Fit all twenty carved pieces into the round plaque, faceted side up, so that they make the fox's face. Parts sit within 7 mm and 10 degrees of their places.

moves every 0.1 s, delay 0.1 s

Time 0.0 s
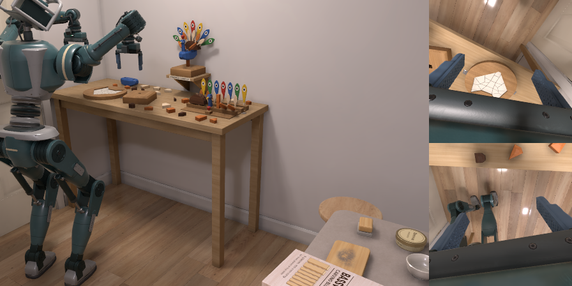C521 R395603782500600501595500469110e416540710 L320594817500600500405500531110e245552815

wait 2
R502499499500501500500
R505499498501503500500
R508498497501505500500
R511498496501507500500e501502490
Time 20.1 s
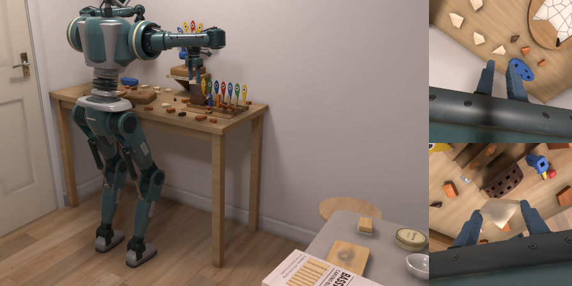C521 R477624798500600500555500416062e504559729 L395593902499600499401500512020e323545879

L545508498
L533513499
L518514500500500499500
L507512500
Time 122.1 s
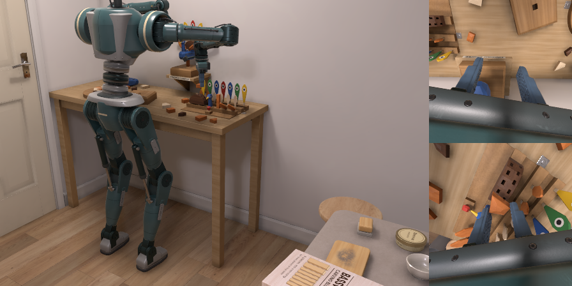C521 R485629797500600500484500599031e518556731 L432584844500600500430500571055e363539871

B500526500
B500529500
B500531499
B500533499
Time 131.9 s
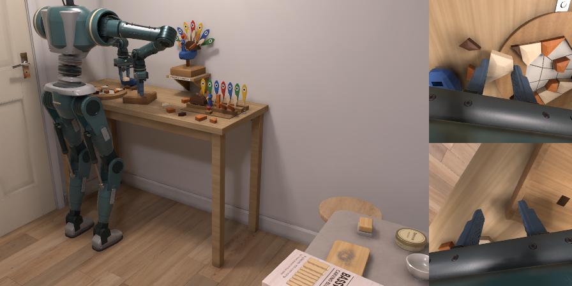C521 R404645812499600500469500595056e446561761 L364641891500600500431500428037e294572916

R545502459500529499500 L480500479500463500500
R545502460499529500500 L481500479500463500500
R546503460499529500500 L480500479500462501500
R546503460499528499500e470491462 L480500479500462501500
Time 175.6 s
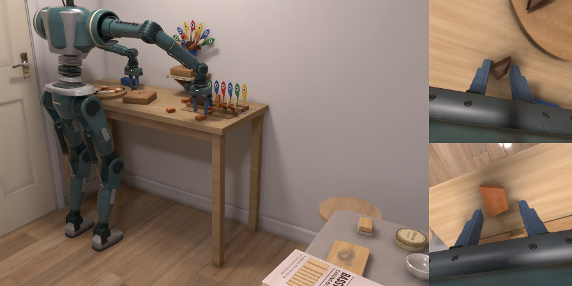C521 R486652752500600500423500564058e430552729 L377658903500600500412500547028e305581910

L500498501
L500492500
L499484500500498500500
L496477496500491500500
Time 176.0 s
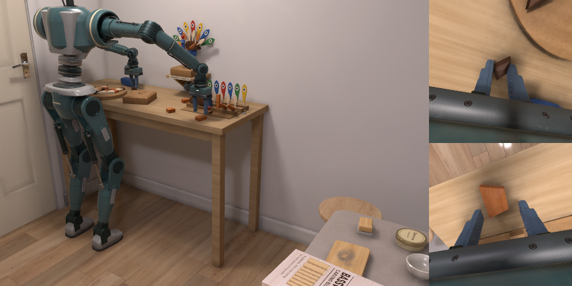C521 R486652752500600500423500564058e430552729 L377656903500600500412500547023e305580910

L491474493500482501500
L487476489500473501500
L485481487500468500500
L484487486500465500500
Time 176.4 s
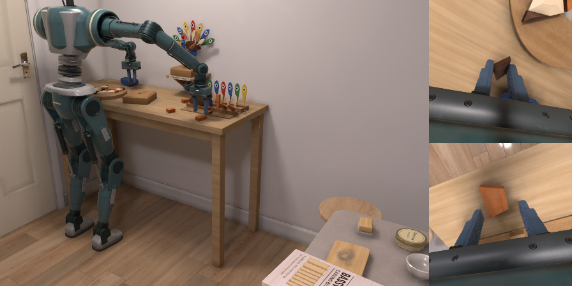C521 R486652752500600500423500564058e430552729 L374646900500600500403500524023e301576913

L483491486500464500500
L483493486500464501500
L483495486500464501500
L484496486500465500500
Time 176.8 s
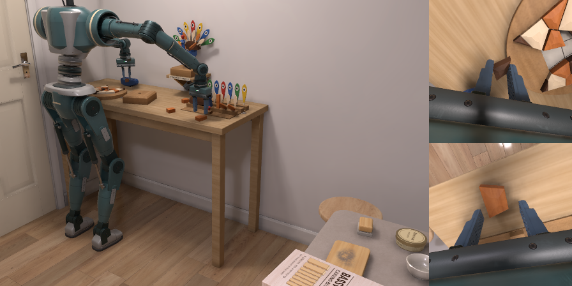C521 R486652752500600500423500564058e430552729 L367642894500600500404500474023e295577915

L484498486500465500500
L483499486500464500500
L483499486500464500500
L483499486500464500500
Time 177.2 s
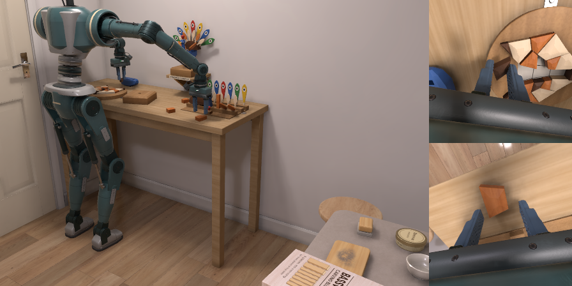C521 R486652752500600500423500564058e430552729 L360641888500600500429500429023e289580915

L484500486500464501500
L483501486499464501500
L484501486500465500500
L484503486500465500500
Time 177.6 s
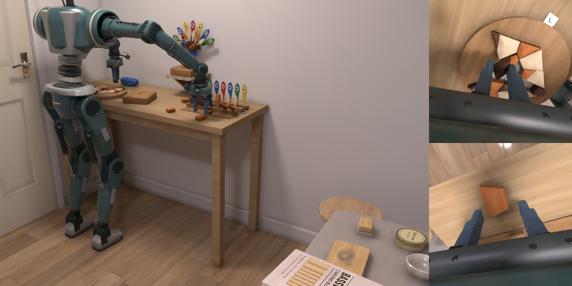C521 R486652752500600500423500564058e430552729 L353641882500600500474500403023e284584914

L484505486500466500500
L486508488500471500500
L489510491500477500500
L493511494500485501500
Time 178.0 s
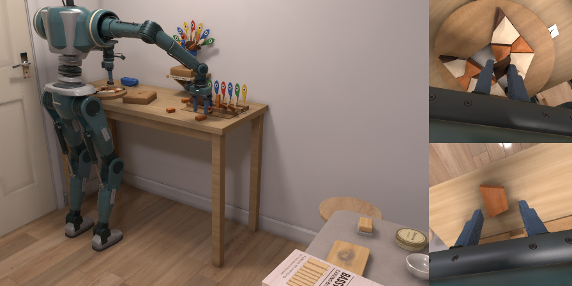C521 R486652752500600500423500564058e430552729 L346643877500600500521500402023e279589912

L496510497500492501500
L499507499500497500500
hold
hold
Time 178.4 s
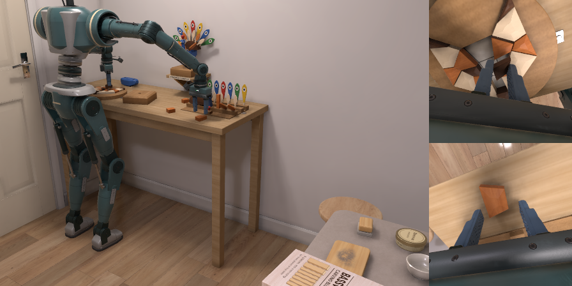C521 R486652752500600500423500564058e430552729 L344647875500600500535500407023e277592910

hold
R500500499 L500501500
R501501496 L500503499
R502501494 L501505499
R501502495 L501505499
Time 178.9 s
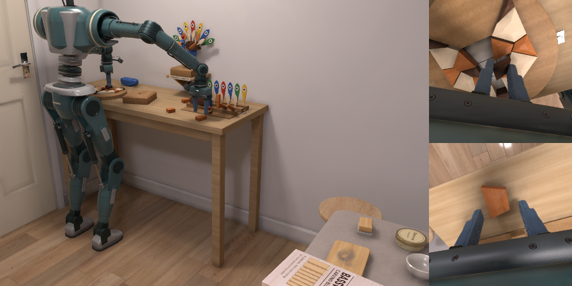C521 R486652751500600500423500564058e430552729 L344647875500600500535500406023e277592910

R500504497500501500500 L500504499
R500506499 L500504500
R500506500 L500504500
R501505500 L500504500
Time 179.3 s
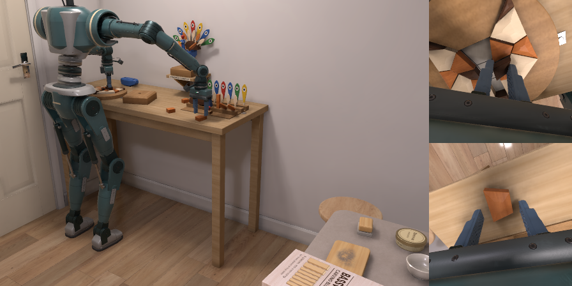C521 R486654750500600500423500564058e431553730 L344649875500600500535500406023e277593910

R500505500 L500503500
R500506500 L500503500
R500507500 L500504500
R500506500 L500504500
